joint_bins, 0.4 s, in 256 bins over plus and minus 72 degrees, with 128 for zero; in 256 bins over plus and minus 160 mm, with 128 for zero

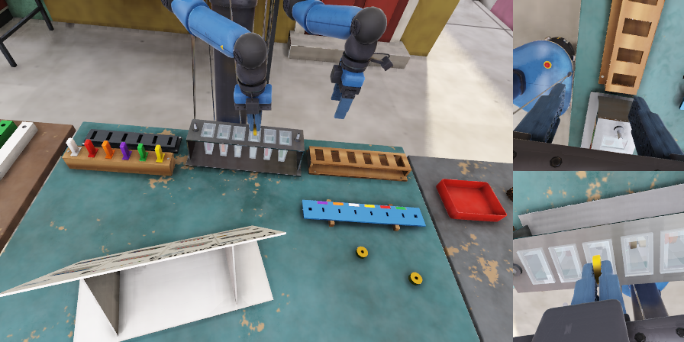R joints -41 16 79 5 -91 42, 426 108 141, 0 12 -99, -3 -99 -12, 8. L joints 23 -5 115 0 -110 -115, 372 343 195, 0 0 -100, 100 -3 0, 72. Torso joints 845. Base. Camera 1032 87 692, -62 4 -78, -3 100 8

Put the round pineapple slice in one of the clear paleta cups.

128 128 122 127 134 128 44 128 128 128 128 128 128 196 128 128 128 128
